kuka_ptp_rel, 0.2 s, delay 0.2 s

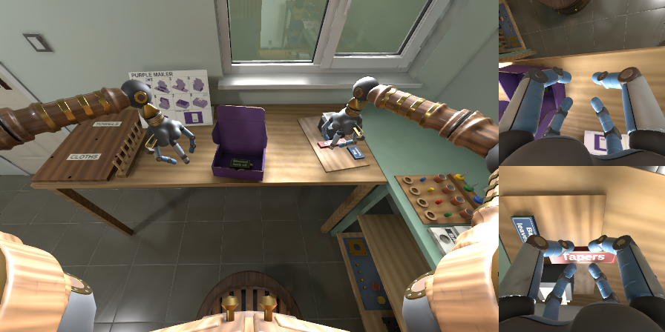R joints 57 85 -96 88 84 -80 -24, 755 -415 926, 8 1 -100, 57 82 5, 50, tips 0 -34 177, 33 -2 176, -3 36 177, -34 4 178. L joints 63 90 -96 111 97 -76 -5, 624 282 976, -2 -21 -98, -62 77 -15, 62, tips 0 41 179, 41 0 179, 0 -41 179, -41 0 179. Torso joints 324. Base. Head 0 52. Camera 112 -1 1562, 61 0 -79, 0 -100 0

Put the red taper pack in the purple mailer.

R: PTP_REL {A1 -0.07, A2 0.20, A3 0.01, A4 6.86, A5 -0.31, A6 -0.95, A7 9.38}
R: GRIP(34.9)
L: PTP_REL {A1 0.01, A2 -0.26, A3 -0.35, A4 0.02, A5 -0.39, A6 0.25, A7 0.02}
SET_torso({t1 4.5})
